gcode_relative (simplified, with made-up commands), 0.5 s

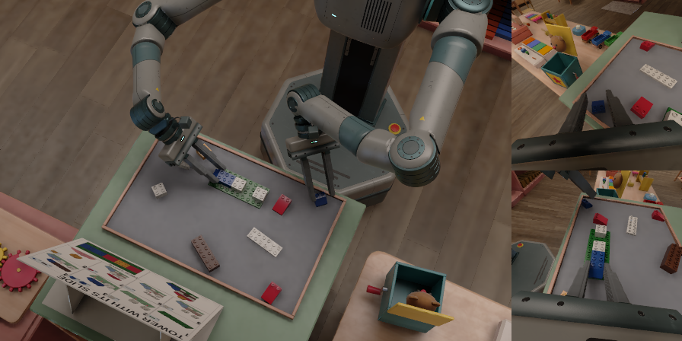R 599 -191 817, 1 73 -68, 100 -1 0, 30. L 540 93 841, 54 50 -68, 68 -73 0, 42. Base. Camera 1205 196 2365, -39 -17 -91, -43 90 1

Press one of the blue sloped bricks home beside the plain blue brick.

T1 G91 G1 X-1.1 Y-0.8 Z-4.7 A-0.6 B-0.1 C0.3 S0.2
T2 G91 G1 X-0.5 Y0.1 Z0.3
